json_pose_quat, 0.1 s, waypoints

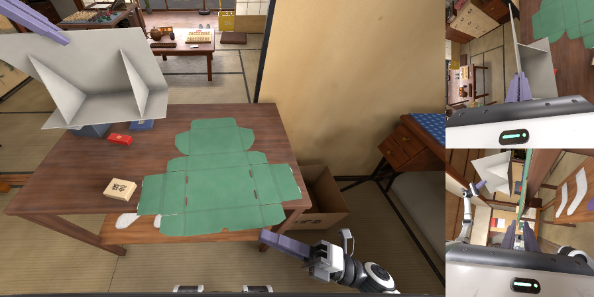R 272 -112 760, 37 93 0, 0 0 -100, 20. L 644 403 1116, 50 -36 -79, -86 -12 -50, 3. Base. Head 0 50. Camera 147 0 1276, 64 0 -77, 0 -100 0
{"right": {"position": [0.272, -0.112, 0.760], "rotation": [0.694, -0.695, 0.135, -0.132], "gripper": 0.020}, "left": {"position": [0.644, 0.403, 1.116], "rotation": [0.050, -0.675, 0.661, -0.324], "gripper": 0.003}, "base": [0.000, 0.000, 0.000], "head": [0.000, 0.872]}

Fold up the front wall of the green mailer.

{"right": {"position": [0.289, -0.101, 0.760], "rotation": [0.691, -0.698, 0.133, -0.130]}, "left": {"position": [0.643, 0.403, 1.118], "rotation": [0.049, -0.672, 0.663, -0.326], "gripper": 0.000}, "head": [-0.003, 0.872]}
